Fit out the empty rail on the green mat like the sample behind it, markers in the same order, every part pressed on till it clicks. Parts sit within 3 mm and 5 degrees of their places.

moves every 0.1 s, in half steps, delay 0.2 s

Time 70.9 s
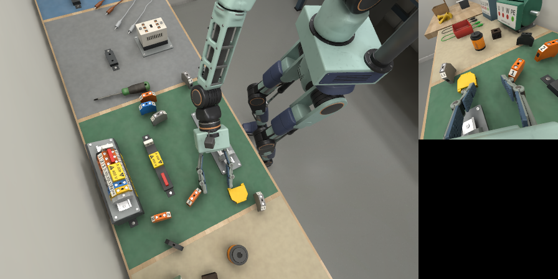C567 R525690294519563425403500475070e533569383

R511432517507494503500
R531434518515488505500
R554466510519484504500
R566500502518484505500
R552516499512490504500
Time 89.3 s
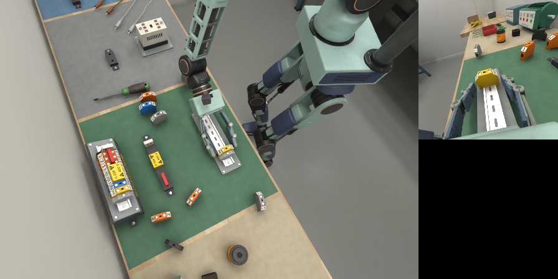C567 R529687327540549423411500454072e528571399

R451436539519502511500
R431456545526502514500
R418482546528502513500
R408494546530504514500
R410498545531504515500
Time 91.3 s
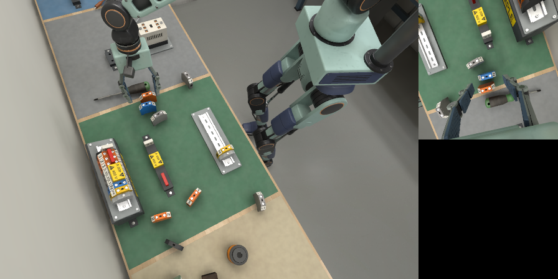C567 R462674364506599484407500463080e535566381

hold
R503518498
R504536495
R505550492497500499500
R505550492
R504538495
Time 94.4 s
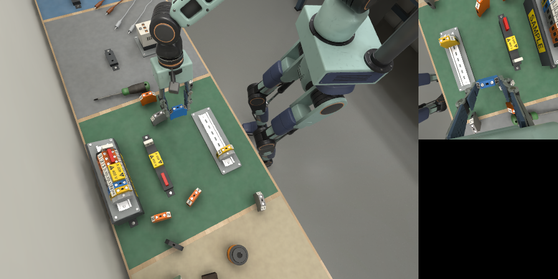C567 R497668347507598483409499458055e558542372

R588502459499496498500
R589510456499496498500
R580522458
R557544463502498499500
R540558469499496498500
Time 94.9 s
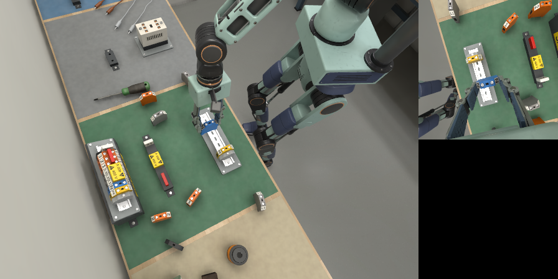C567 R521669335508598483411499455055e570536368

R521552481
R508532490
R501512497
hold
R500500500
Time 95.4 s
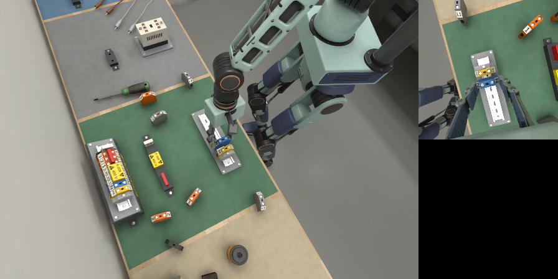C567 R528681329509598483412500453055e567541363

hold
R500500500
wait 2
R504506495503502501500
R508510490
R506510491
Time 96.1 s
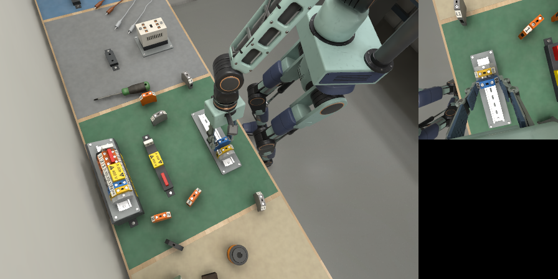C567 R528681329509598483411500454055e567541362

R504508495
R502508499
R500510500
R500512500
R502512499
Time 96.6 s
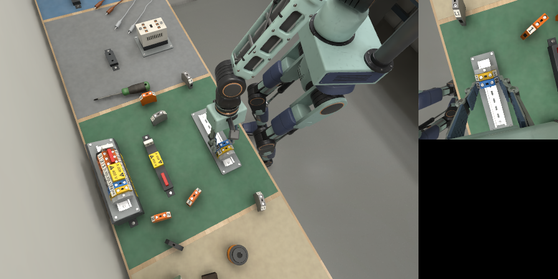C567 R529684327508598484411500454055e567543361

R501514497
R502520496
R502524496
R502526496
hold
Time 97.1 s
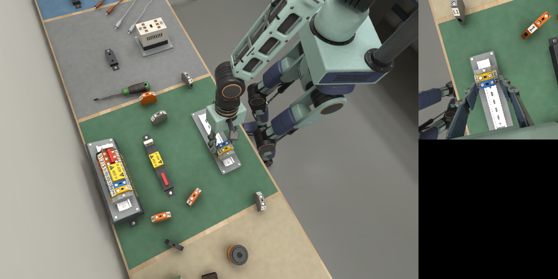C567 R529685327508598484411500454055e566544361

hold
R502512499
R500498500
R500496500
hold
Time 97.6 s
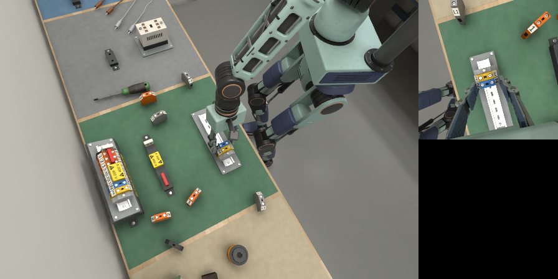C567 R529685327508598484411500454055e566543361

hold
R500496500502500499525
hold
hold
hold
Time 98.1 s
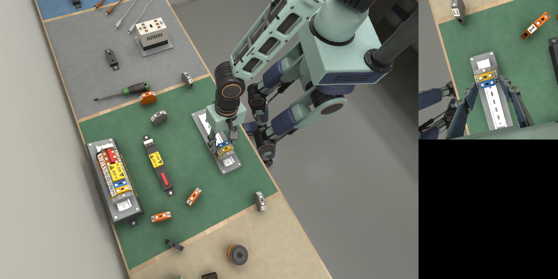C567 R529684327508598484411500454067e567543361

hold
hold
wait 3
Re487498516
Re477496527
Re475496531
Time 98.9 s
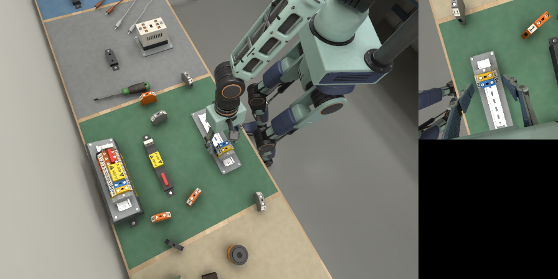C567 R530685327509598485411501454080e566543362

R500486500e483488533
R502458499
R504444495496508498500
R514452488492520495500
R521468481488530496500
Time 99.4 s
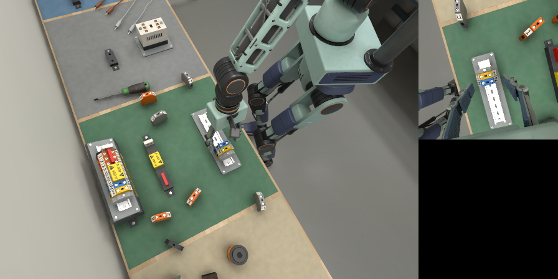C567 R530676327508598483409500458080e565538369

R527482475488536496500
R527494473488536496500
R527500473486534497500
R529502474486534497500
R527502475487534499500
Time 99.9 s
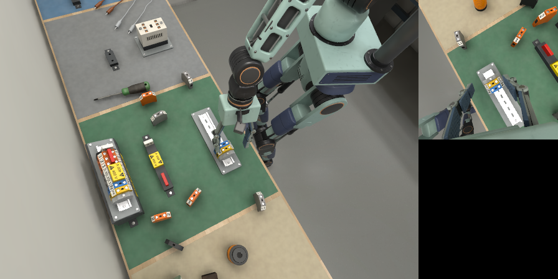C567 R537673320504595470401500486080e568533374

R526504474486534500500
R527504475487534502500
R527506480487536502500
R526504478487534502500e418536565
R524500475485534503500e426546548
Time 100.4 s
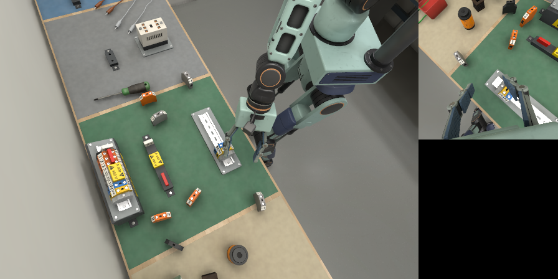C567 R544674314492591459402500519080e560534384

R528500470486532504500e440550522
R526502471487534506500
R525502472487534506500
R527502473487534506500
R529504474488534508500
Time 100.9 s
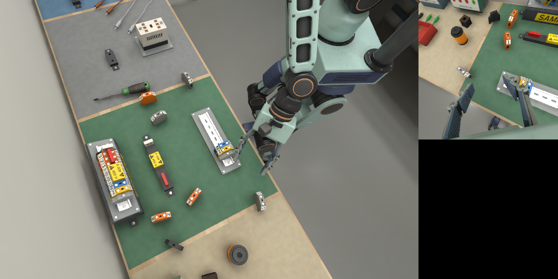C567 R551675307474585454413500550080e545546387

R529504474489534509500
R527504473490534511500
R526504471490534511500
R528506470490534511500
R529506471492534510500
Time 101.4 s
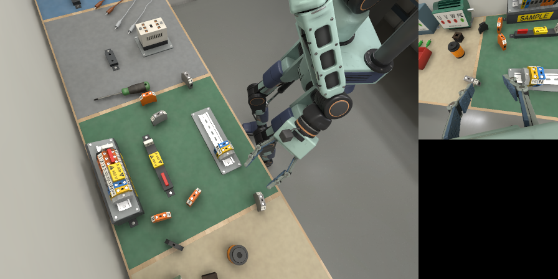C567 R559676299453578458434500575080e547557369

R531504470493536512500
R530504469494534513500
R530506466494534513500
R529504467496532512500
R526504471497526509500
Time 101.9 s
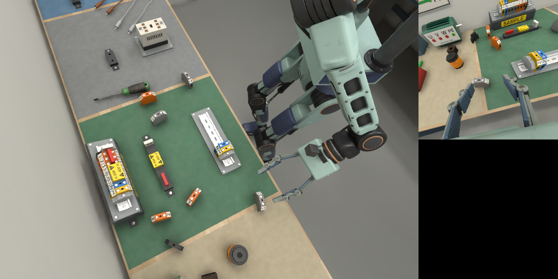C567 R567677290433569472462500592080e559570346

R524504477498520508500
R515502483499510506500
R510502489498504501500
R504500495
hold
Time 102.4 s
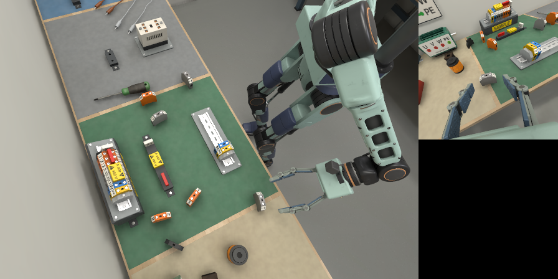C567 R572678285426565483477500597080e569577337

hold
hold
hold
R488518496
R474536493
R466550491499500503500
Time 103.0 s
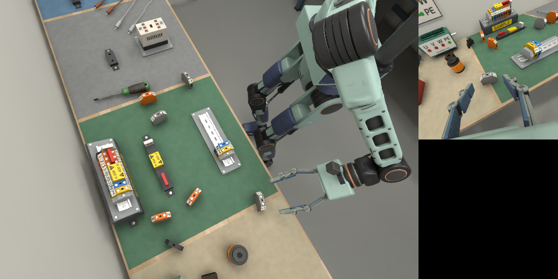C567 R571679284426565482477500597080e569578337

R466550491
R477540494500498500500
R483524497
R492510498
hold
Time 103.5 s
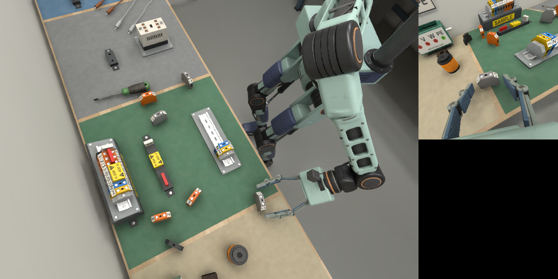C567 R564690282425564482477500597080e567585336

hold
R500500500500500500463
hold
hold
hold
hold
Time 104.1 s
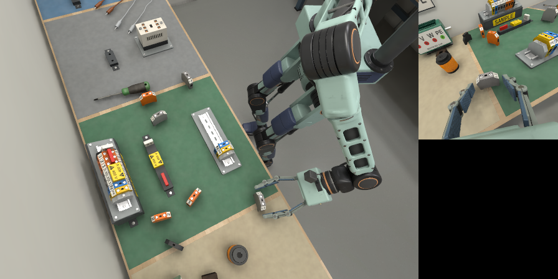C567 R563690282425564482477500597061e567586336

hold
hold
hold
R502472499500498500500e492480510
R501442497500494500500e486460519
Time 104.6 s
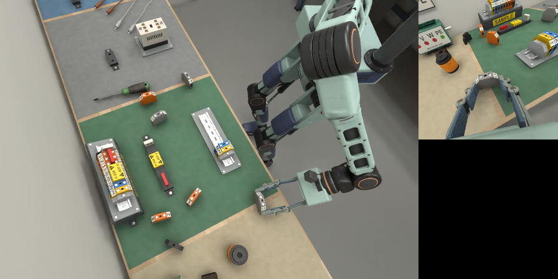C567 R564690282425564482477500597055e567586336

R496430491500482500500
R491434487500470500500
R483446497500466500500
R475456509500464500500
R465472520500464500500
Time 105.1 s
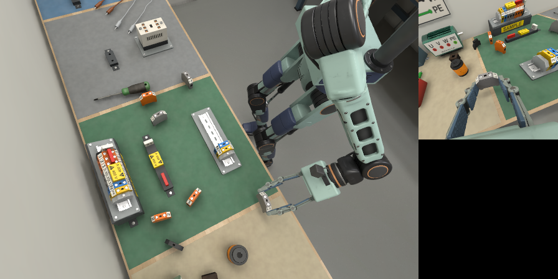C567 R563676280429564469460500592055e561570345

R461486528500464500500
R459494532500464500500
R458498535500464500500
R454500539499464498500
R452500541499464498500
